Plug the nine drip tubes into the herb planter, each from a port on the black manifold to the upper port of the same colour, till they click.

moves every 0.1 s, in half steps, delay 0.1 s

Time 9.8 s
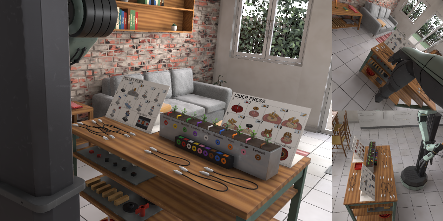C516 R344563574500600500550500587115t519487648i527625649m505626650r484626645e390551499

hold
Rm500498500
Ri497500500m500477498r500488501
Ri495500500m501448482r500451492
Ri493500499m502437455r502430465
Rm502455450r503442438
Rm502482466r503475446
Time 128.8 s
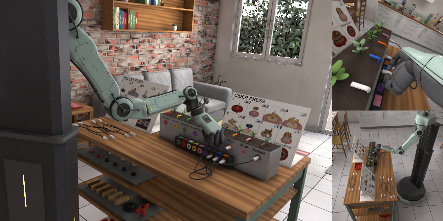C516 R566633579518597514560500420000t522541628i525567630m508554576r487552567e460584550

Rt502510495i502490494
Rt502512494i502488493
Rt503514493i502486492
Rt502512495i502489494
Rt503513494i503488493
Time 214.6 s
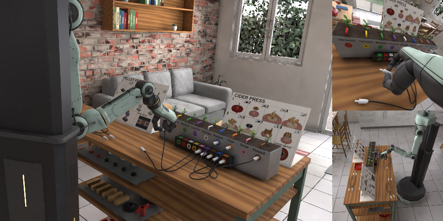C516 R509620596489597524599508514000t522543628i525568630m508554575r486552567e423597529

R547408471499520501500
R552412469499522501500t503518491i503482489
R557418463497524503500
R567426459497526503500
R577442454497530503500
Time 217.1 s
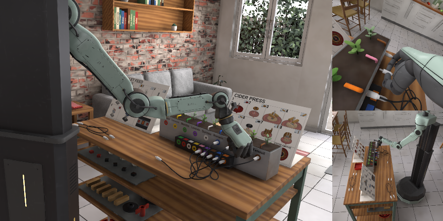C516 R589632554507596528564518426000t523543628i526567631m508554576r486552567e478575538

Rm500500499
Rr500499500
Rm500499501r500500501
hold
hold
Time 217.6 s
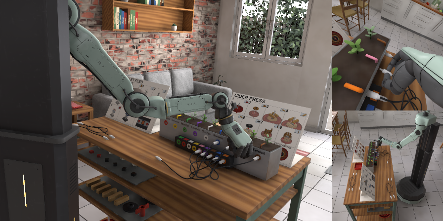C516 R589633554507596528564517426000t524542629i525567631m508554576r486552567e478575538

hold
hold
R499500499
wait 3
R503498500501492499500
R504498498501484499500
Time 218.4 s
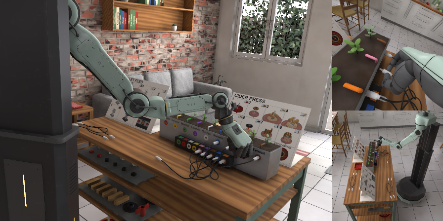C516 R589632554506596529566517427000t524542629i525567631m508554576r486552567e478575537

R506500500501484499500
R507500504501486499500
R509500505
R507498507
R503498506
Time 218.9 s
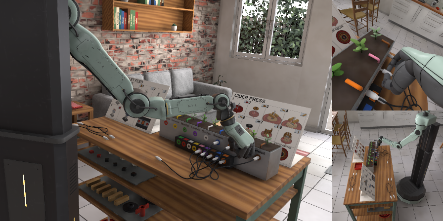C516 R591632555504595530573518434000t523542629i525567631m508554576r486552567e479575537

Rt502511495i502490494
R501500501t502513494i502488493
Rt503515493i503486492
R503500503t503518491i504484490
R506498508500508500500t503519489i504482488
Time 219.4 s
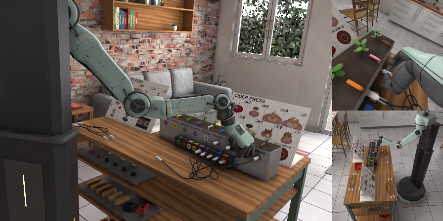C516 R591632555504595530573518434000t523543629i525567631m508554576r486552567e479575537

R512498514500516500500t503519490
R515498517500516500500
R515496517499512499500
R514496514499508499500
R514498514
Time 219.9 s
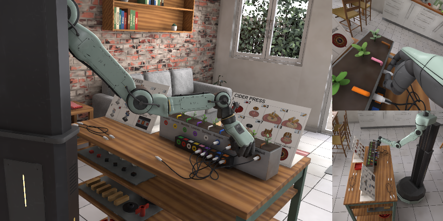C516 R592632556508595529565517426000t520543628i525568631m508554576r486552567e482572540

hold
R511500508500498500500t504518489
R503498500500492500500
R497500494500486500500
R497500494500490500500
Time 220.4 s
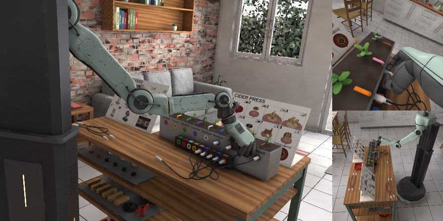C516 R593632557506595529569517430000t522543628i525567631m508554576r486552567e481573539

R497500494t502517491i503483490
Rt502515492i503485491
Rt502516492
R498500496t502518489i503482488
R493500490
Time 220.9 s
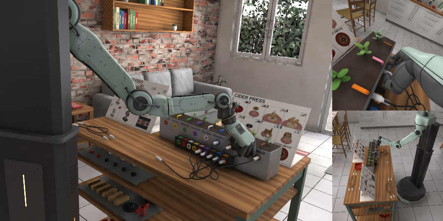C516 R593632557506595529570517431000t522543628i525567631m508554576r486552567e481573538

R485500483
R481500479
R480500478
R484498482
R487500488t501515492i503485491m500501499
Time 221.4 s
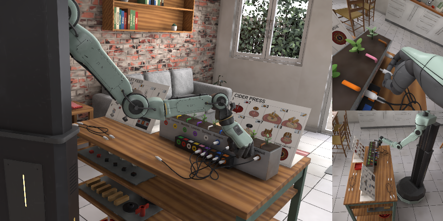C516 R589632552506595529570517430000t522543628i525567631m508554576r486552567e477577536

R491502497t500510495i502489494r500500499
Rt500508496i501491495
Ri501491495
Rr500500501
R499498499500498500500
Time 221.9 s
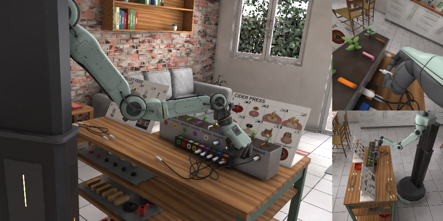C516 R588632552506595529570517430000t521542628i525567631m508555575r486552566e475577536

R491486492
R483472486
R476450488500496500500
R472434495500490500500t501511495i502489494m500499501
R468424516499484499500t502512494i503488493
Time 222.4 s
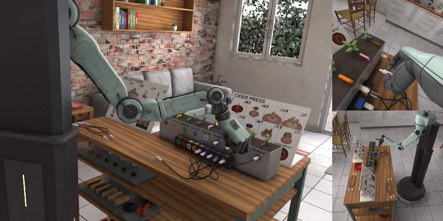C516 R583622549506595530573516433000t521542628i524567631m508554575r486552567e471581534

R461424538496478499500t502514493i503486492
R455436559496474499500t502516492i502484490
R446454570497472497500t502518490i500483489
R442474578499474499500t503519489
R441488582499474499500
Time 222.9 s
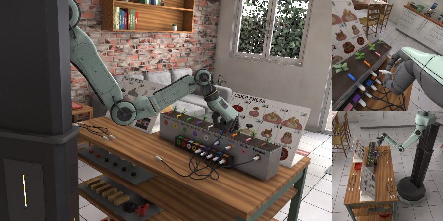C516 R569607565502596527587512451000t520543628i526567631m508554576r486552567e464584538

R440500583499474499500i502482488
R438510582499474499500
R437516581500474497500
R435520576501474499500
R434522572501474499500t504517491i502484489
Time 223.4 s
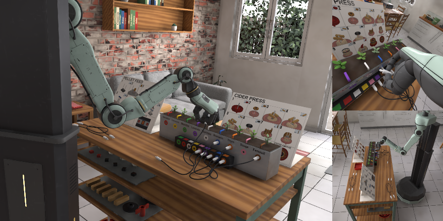C516 R551609587498597526596509474000t520543628i526567631m508554576r486552567e452589541

R431526569501472499500t504519490i502482488
R429532565501472499500t504517491i502484490
R429538562501474499500t504519490i503482488
R429540560501474499500
R428542555500474497500t504517491i502484489
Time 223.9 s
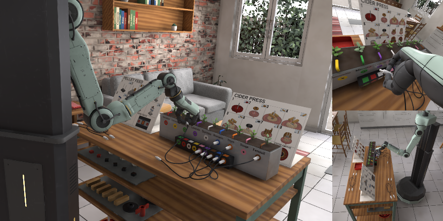C516 R531619605494597525600506499000t520543628i526567631m508554576r486552567e439594540

R426546551501474496500t505519490i503482488
R425548547501474496500
R426550545501476496500
R426552545503476497500t504519490
R429556545501476499500
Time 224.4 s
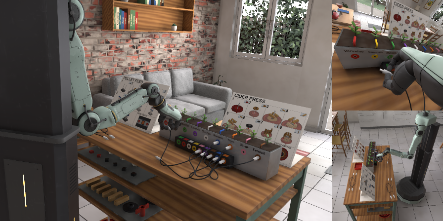C516 R510632618492597523597502523000t521543628i525567631m508554576r486552567e427597534

R430556547501476499500
R433556547503478497500
R440556542501478499500
R457552533500484500500
R476548522503490500500
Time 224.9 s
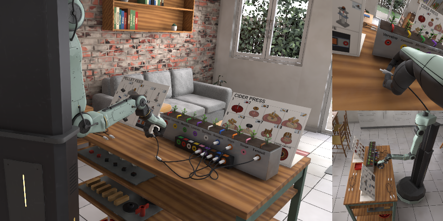C516 R493648630490597521591500542000t521543628i525567631m508554576r486552567e422597532

R490538510
R499528501
R500514500t503517491i503484489
Rt503513494i503487492m500501499r500500499
Rt502509496i501491495
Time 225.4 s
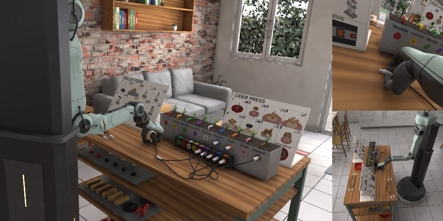C516 R492654631489597522590500544000t521543628i527567631m508554575r486552567e422597532

Ri499492495
Rt502511495i499490494
Rt501508497i501492496
Rt500502499i501498499
R501502499t500499500i501500500
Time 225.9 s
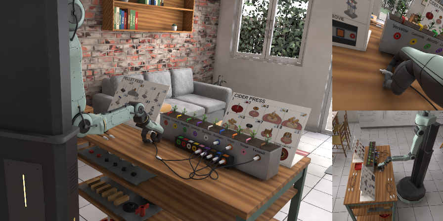C516 R492654631489597522590500544000t521542628i525568631m508555575r486552566e422597532

Ri501500500
Rt500499500i501501500
Rt500499500
Rt500496500i501504500
Rt501492501i499510500m500498505r500498505
Rt501490502i498510499m500497509r500498506
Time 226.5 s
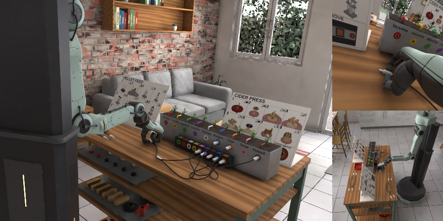C516 R492654631489597522590500544006t521538628i527571631m508555575r486552567e422597532

Rt501492501i497505500m500499510r500499508
Rm500500507r500499507
Rm500500505r500499506
Rt501499500m500500504r500498504
Rr500499502
